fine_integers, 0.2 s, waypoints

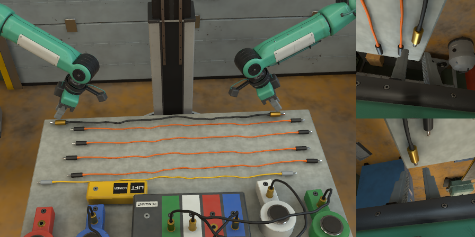R 332 -380 60, 0 -52 -85, 100 0 0, 24. L 328 328 59, 0 53 -85, -100 0 -1, 24. Base. Camera 1355 -41 1108, -68 3 -73, 5 100 0
33191,-37983,6003,19074,19078,-5355,2436,32777,32824,5875,-19059,18985,5416,2431,0,0,0

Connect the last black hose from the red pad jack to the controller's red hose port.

33219,-38089,1941,19086,19099,-5350,2436,32972,32857,1885,-19059,18988,5418,2431,-12,-9,-1
